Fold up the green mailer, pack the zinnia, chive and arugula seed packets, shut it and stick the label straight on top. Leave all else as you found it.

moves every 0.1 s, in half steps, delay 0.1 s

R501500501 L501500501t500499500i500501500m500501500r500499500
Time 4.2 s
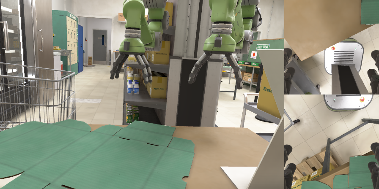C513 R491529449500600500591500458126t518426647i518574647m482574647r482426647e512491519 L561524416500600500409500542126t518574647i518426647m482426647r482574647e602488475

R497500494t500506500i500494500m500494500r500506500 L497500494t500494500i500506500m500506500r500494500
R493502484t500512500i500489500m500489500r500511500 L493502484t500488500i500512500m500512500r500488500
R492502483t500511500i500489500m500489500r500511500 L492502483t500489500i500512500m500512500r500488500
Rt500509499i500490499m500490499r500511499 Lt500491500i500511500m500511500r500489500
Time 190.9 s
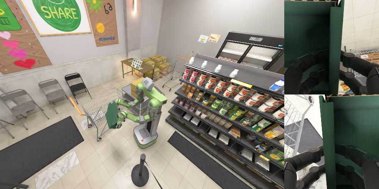C540 R397794475450582471549499413005t518489644i518509644m482510644r482490644e472793530 L427794423450582471550500413004t518512645i518491645m482491643r482511645e514791457

B518451528
B517454525
B515458523
B513463520
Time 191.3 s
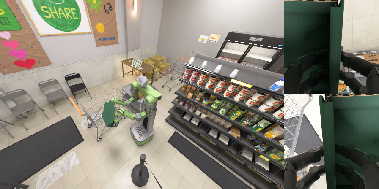C540 R384794477453582467555499417005t518489644i518509644m482510644r482490644e455793538 L417794428453582467556500417004t518512645i518491645m482491643r482511645e503791468

B511468518
B510473515
B508478512
B506483509
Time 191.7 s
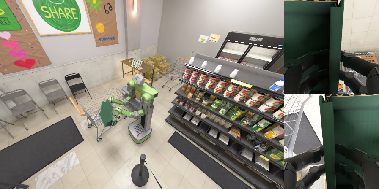C540 R376794478454582465559498419005t518489644i518509644m482510644r482490644e447793541 L412794430454582465560499420004t518512645i518491645m482491643r482511645e497791474

B504489506
B502494503
B502499501
B503500500
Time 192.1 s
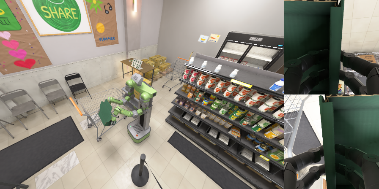C540 R373794478455582464561498420005t518489644i518509644m482510644r482490644e442793543 L409794431455582464562499421004t518512645i518491645m482491643r482511645e493791476

B507501500
B511501500
B515501500
B519501500
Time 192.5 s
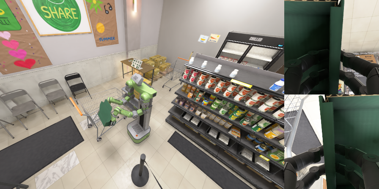C540 R371793476455582464561499420005t518489644i518509644m482510644r482490644e439793540 L408794429455582464562500421004t518511645i518491645m482491643r482511645e490791473

B522501500
B525501500
B528502500
B532502500
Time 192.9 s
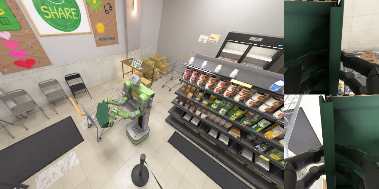C540 R365794471455582464561499420005t518489644i518509644m482510644r482490644e433793535 L401794423455582464562500421004t518511645i518491645m482491643r482511645e485791469

B535502500
B538502500
B541503500
B544503500
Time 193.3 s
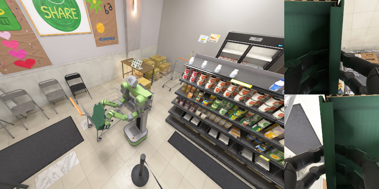C540 R352794460455582464561499420005t518489644i518509644m482510644r482490644e419793523 L389794413455582464562500421004t518511645i518491645m482491643r482511645e471791456

B547503500
B549503500
B551504499
B553504499
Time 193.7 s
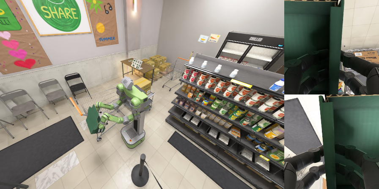C540 R339794448455582464561499420005t518489644i518509644m482510644r482490644e408793513 L376794401455582464562500421004t518511645i518491645m482491643r482511645e459791446

B555504500
B557503500
B559503500
B561504500
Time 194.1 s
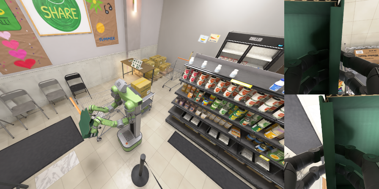C540 R320794431455582464560499420005t518489644i518509644m482510644r482490644e386793494 L357794384455582465561500421004t518511645i518491645m482491643r482511645e438791427

B561504500
B562504499
B563504500
B564504500
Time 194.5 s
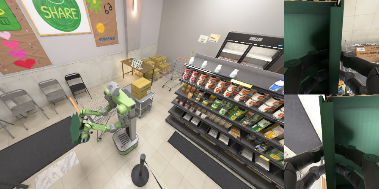C540 R300794414455582464560499420005t518489644i518509644m482510644r482490644e367793476 L337794367455582465561500421004t518511645i518491645m482491643r482511645e418791410

B563504500
B563504499
B563504500
B564504500
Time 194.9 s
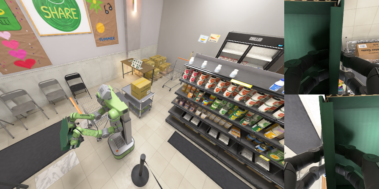C540 R280794397455582464560499420005t518489644i518509644m482510644r482490644e347793459 L317794349455582465561500421004t518511645i518491645m482491643r482511645e398791392

B563504500
B562504500
Rt501510496 B561504500
B560504500
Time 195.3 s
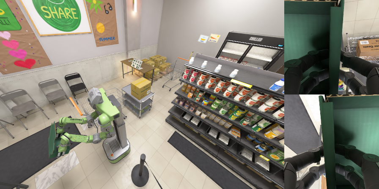C540 R263794381455582464560499420005t518489644i518509644m482510644r482490644e332793446 L299794334455582465561500421004t518511645i518491645m482491643r482511645e383791379

B559504499
B557504499
B555504500
B553503500
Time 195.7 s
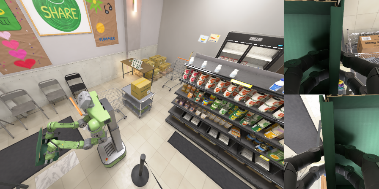C540 R244794365455582464560499420005t518489644i518509644m482510644r482490644e313793429 L281794318455582465561500421004t518512645i518491645m482491643r482511645e365791363

B551503500
B549503500
B546503500
B543503500
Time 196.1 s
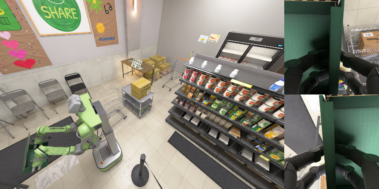C540 R226794349455582464560499420005t518489644i518509644m482510644r482490644e294793412 L263794302455582465561500421004t518512645i518491645m482491643r482511645e345791345

B540503500
B538503500
B535502500
B532502500
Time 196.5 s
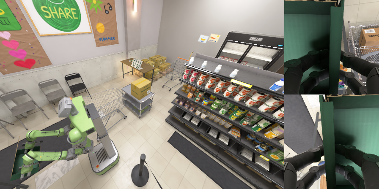C540 R214794338455582464560499420005t518489644i518509644m482510644r482490644e282793401 L250794291455582465561500421004t518512645i518491645m482491643r482511645e333791334

B528501500
B525501499
B521501500
B518502500
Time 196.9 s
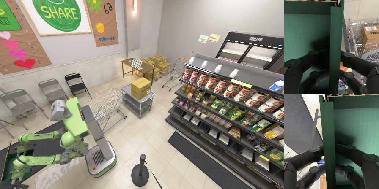C540 R206794331455582465560499420005t518489644i518509644m482510644r482490644e275793396 L242794284455582465561500421004t518512645i518491645m482491643r482511645e326791329

B514501500
B511501500
B507500500
hold
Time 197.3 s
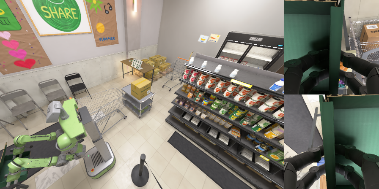C540 R201794327455582465560499420005t518489644i518509644m482510644r482490644e270793392 L238794280455582465561500421004t518512645i518491645m482491643r482511645e321791325

B502500498
B505500494
B509500489
B514500484
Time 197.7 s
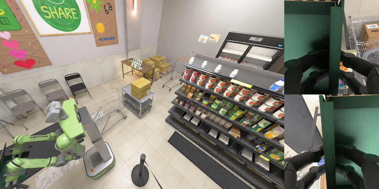C540 R200793328454582465560499420005t518489644i518509644m482510644r482490644e269793391 L236793280454582465561500420004t518512645i518491645m482491643r482511645e320791324

B518500480
B523500475
B526500470
B530500465
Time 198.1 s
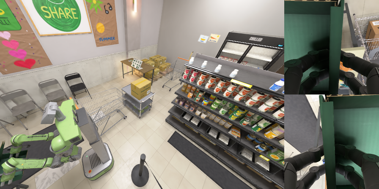C540 R189794331452582468554499416005t518489644i518509644m482510644r482490644e261793391 L222794282452582468555500417004t518512645i518491645m482491643r482511645e306791320

B533499461
B537499457
B541499453
B544498449
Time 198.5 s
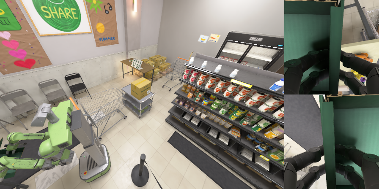C540 R172793341449582474544499410005t518489644i518509644m482510644r482490644e250793391 L199794288449582474545500411004t518512645i518491645m482491643r482511645e286791315

B547498445
B550498442
B553498439
Rt500510494 B555497437
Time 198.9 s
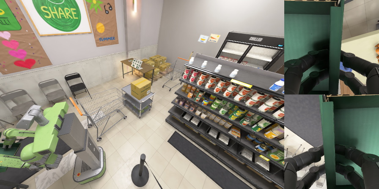C540 R152794355446582481531499405005t518489644i518509644m482510644r482490644e238793394 L171794299446582481532500405004t518512645i518491645m482491643r482511645e265791314

B556497434
B558497432
B560497431
B561497429
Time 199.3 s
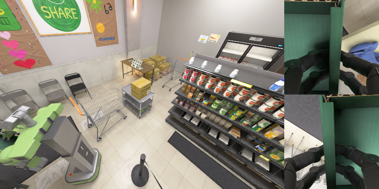C540 R127794382443582493510499400004t518489643i518509644m482510644r482490644e217793402 L133794323443582493511500401004t518511645i518491645m482491643r482511645e224791318

B562497428
B563496427
B563496427
B563496427
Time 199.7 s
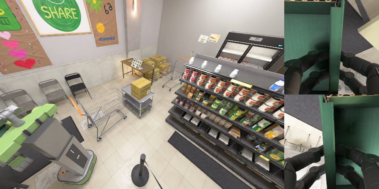C540 R108794412443582505489499401004t518489643i518509644m482510644r482490644e201793414 L102794353443582506490500400004t518511645i518491645m482491643r482511645e189791330

B562497428
B562497428
B561497429
B560497430
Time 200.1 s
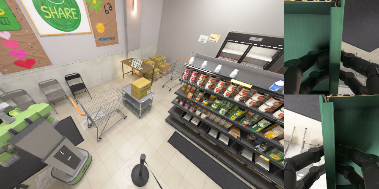C540 R096794447445582517468499405004t518489643i518509644m482510644r482490644e187793428 L078794390445582517469500405004t518511645i518491645m482491643r482511645e159791349

B558497432
B557497434
B555497437
B553498439
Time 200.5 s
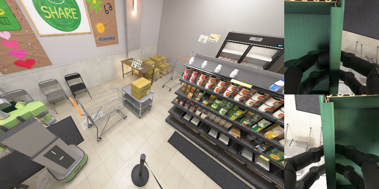C540 R092794480449582528450499413004t518489643i518509644m482510644r482490644e177793444 L063794428450582528451500413004t518511645i518491645m482491643r482511645e134791372

B550498442
B547498445
B544498449
B541499452
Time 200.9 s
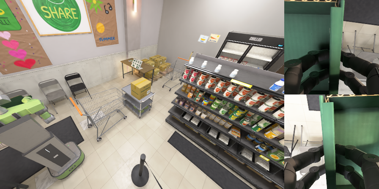C540 R093794509455582536437499423004t518489643i518509644m482510644r482490644e172793458 L056794462455582536437500422004t518511645i518491645m482491643r482511645e118791394

B538499456
B535499461
B534499465
B529500469
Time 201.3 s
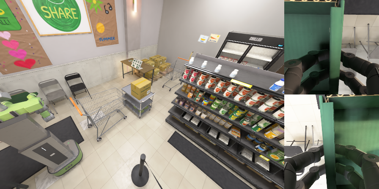C540 R101791526459581542427499431005t518489643i518509644m482510644r482490644e168793470 L058791485459581542428500430004t518511645i518491645m482491643r482511645e107791413

B523500474
B518500479
B513500484
B508500489
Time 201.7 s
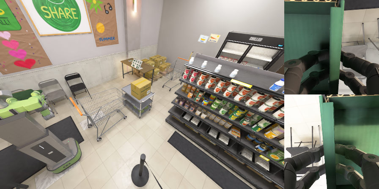C540 R100794542463582543423499437005t518489643i518509644m482510644r482490644e166793477 L054795504463582543423500436004t518511645i518491645m482491643r482511645e102791424

B503500494
hold
hold
hold
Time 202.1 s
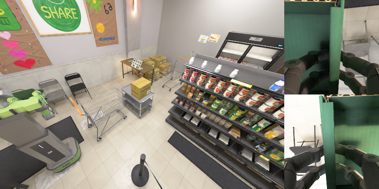C540 R103793543463581545422499438005t518489643i518509644m482510644r482490644e167793478 L057793505463582544422500437004t518511645i518491645m482491643r482511645e101791425

hold
hold
hold
hold
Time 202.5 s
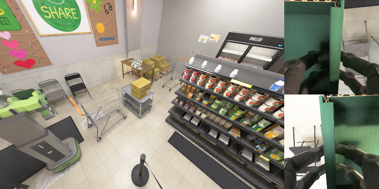C540 R102793543463582545422499438005t518489643i518509644m482510644r482490644e167793478 L056793506464582544422500437004t518511645i518491645m482491643r482511645e101791425

Rt500509496 B503500500
B509501501
B518503502
B525504502
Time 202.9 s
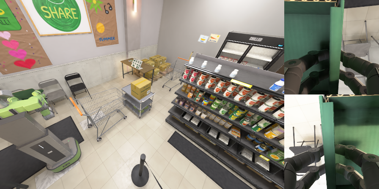C540 R101792544463581545422499438005t518489644i518509644m482510644r482490644e164793480 L055793506463582544423500437004t518511645i518491645m482491643r482511645e098791428

B532505502
B539505503
B545506504
B549507505
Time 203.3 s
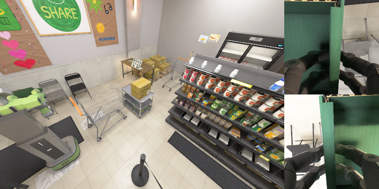C540 R091793552463582544422499437005t518489644i518509644m482510644r482490644e155793488 L045793514463582544423500436004t518511645i518491645m482491643r482511645e090791435

B553508505
B557508505
B559508505
B560509505
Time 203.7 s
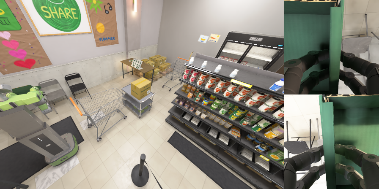C540 R070793568462581544423499436005t518489644i518509644m482510644r482490644e133793507 L025793529462582544424500435004t518511645i518491645m482491643r482511645e069791452

B561509505
B561509505
B561508503
B559508505
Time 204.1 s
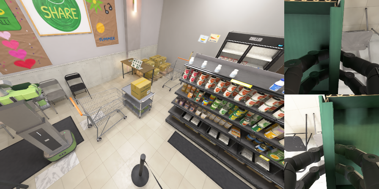C540 R049794586462582543424498435005t518489644i518509644m482510644r482490644e114793522 L004794547462582543425499434004t518511645i518491645m482491643r482511645e051791467

B554508506
B548507505
B541506504
B536505503
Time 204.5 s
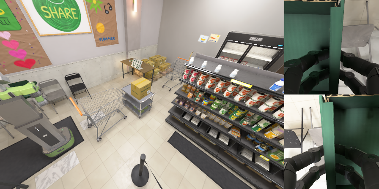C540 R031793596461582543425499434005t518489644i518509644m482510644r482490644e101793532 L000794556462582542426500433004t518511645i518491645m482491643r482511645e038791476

B530504503
B524503502
B516502501
B509502501
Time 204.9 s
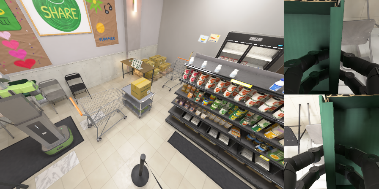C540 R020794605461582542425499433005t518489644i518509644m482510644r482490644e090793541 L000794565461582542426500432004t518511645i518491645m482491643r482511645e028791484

B504501499
B504500496
B507500490
B512500485
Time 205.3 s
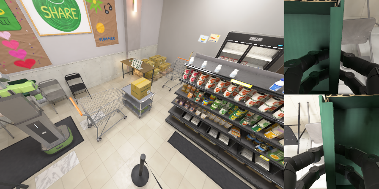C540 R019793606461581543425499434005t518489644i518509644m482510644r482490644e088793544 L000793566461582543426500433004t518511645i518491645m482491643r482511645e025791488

B518500480
B522499475
B526500470
B529500465
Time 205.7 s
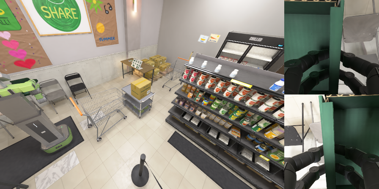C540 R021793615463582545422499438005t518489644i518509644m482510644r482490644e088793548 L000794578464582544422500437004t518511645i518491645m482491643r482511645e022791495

B533499460
B537498456
B541499452
B544499448
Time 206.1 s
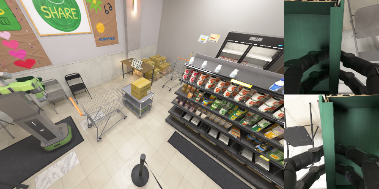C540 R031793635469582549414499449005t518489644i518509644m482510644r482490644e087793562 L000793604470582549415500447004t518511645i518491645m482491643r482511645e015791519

B547498445
B550498441
B552498438
B554498435
